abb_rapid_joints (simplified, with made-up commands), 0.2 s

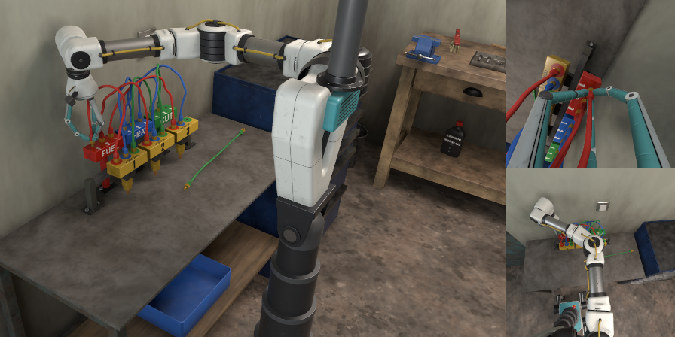R joints 86 10 -90 66 82 -93 61, 695 -38 201, 2 -12 -99, 100 -9 3, 8, tips 0 -10 198, 9 5 198, -9 5 198. Torso joints 440. Base. Camera -290 876 929, 38 -76 -53, -87 -49 8
MoveAbsJ [86.4,10.5,-90.0,66.2,81.8,-92.9,61.2], v10, fine, tool0;
g_MoveTo 7.8;
Set_thumb [0.0,-10.2,197.8];
Set_index [9.2,5.5,198.2];
Set_middle [-8.5,5.1,198.0];
Set_torso [439.9];
Set_base [0.0,0.0,0.0];

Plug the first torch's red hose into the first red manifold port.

MoveAbsJ [85.8,10.2,-90.2,65.6,81.5,-92.4,60.9], v30, fine, tool0;
g_MoveTo 20.3;
Set_thumb [0.0,8.9,190.0];
Set_index [-17.7,-10.3,184.4];
Set_middle [18.2,-9.7,184.5];
Set_base [-0.1,0.0,0.0];
